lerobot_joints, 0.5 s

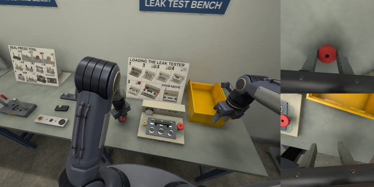R joints 3 8 -3 104 -21 67 -18, 400 -309 208, 0 0 -100, 34 -94 0, 44. L joints -34 45 -44 112 18 34 36, 428 195 26, 0 0 -100, 76 -65 0, 39. Torso joints 539. Base. Camera 51 13 702, 67 12 -73, 17 -99 0
{"right_j1.pos": 3.0, "right_j2.pos": 8.3, "right_j3.pos": -3.3, "right_j4.pos": 103.8, "right_j5.pos": -21.2, "right_j6.pos": 66.7, "right_j7.pos": -17.7, "right_grip.pos": 40, "left_j1.pos": -34.3, "left_j2.pos": 45.4, "left_j3.pos": -43.6, "left_j4.pos": 111.5, "left_j5.pos": 17.5, "left_j6.pos": 33.7, "left_j7.pos": 35.6, "left_grip.pos": 35, "t1.pos": 539.1, "forward.pos": 0.0, "left.pos": 0.0, "turn_left.pos": 0.0}

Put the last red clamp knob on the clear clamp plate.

{"right_j1.pos": 3.0, "right_j2.pos": 8.4, "right_j3.pos": -3.3, "right_j4.pos": 103.7, "right_j5.pos": -21.2, "right_j6.pos": 66.7, "right_j7.pos": -17.7, "right_grip.pos": 40, "left_j1.pos": -39.2, "left_j2.pos": 40.9, "left_j3.pos": -47.7, "left_j4.pos": 111.0, "left_j5.pos": 14.5, "left_j6.pos": 39.5, "left_j7.pos": 38.1, "left_grip.pos": 0, "t1.pos": 539.1, "forward.pos": 0.0, "left.pos": 0.0, "turn_left.pos": 0.0}
